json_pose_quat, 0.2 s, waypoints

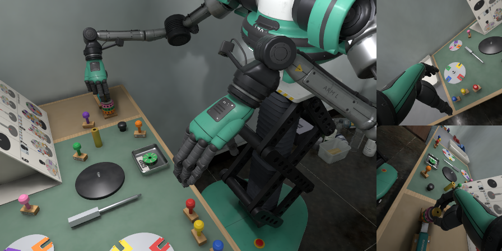R 512 -359 84, 0 0 -100, 24 97 0, 18, tips 14 28 124, 24 62 125, 6 60 125, -10 40 60, -20 39 55. L 448 288 268, 0 0 -100, -100 0 0, 96, tips 15 12 123, 21 -106 124, 4 -106 125, -12 -107 122, -28 -104 102. Base. Camera 648 613 640, -35 -71 -60, -89 46 -2
{"right": {"position": [0.512, -0.359, 0.084], "rotation": [0.000, 0.119, 0.993, 0.001], "gripper": 0.018, "thumb": [0.014, 0.028, 0.124], "index": [0.024, 0.062, 0.125], "middle": [0.006, 0.060, 0.125], "ring": [-0.010, 0.040, 0.060], "little": [-0.020, 0.039, 0.055]}, "left": {"position": [0.448, 0.288, 0.268], "rotation": [0.001, 0.707, -0.707, 0.000], "gripper": 0.096, "thumb": [0.015, 0.012, 0.123], "index": [0.021, -0.106, 0.124], "middle": [0.004, -0.106, 0.125], "ring": [-0.012, -0.107, 0.122], "little": [-0.028, -0.104, 0.102]}, "base": [0.000, 0.000, 0.000]}

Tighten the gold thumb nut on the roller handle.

{"right": {"position": [0.509, -0.359, 0.083], "rotation": [0.000, 0.541, 0.841, 0.002], "gripper": 0.003, "thumb": [0.018, 0.048, 0.118], "index": [0.022, 0.052, 0.122], "middle": [0.006, 0.050, 0.121], "ring": [-0.010, 0.041, 0.057], "little": [-0.021, 0.040, 0.052]}, "left": {"position": [0.448, 0.287, 0.269], "rotation": [0.000, 0.707, -0.707, 0.000]}}
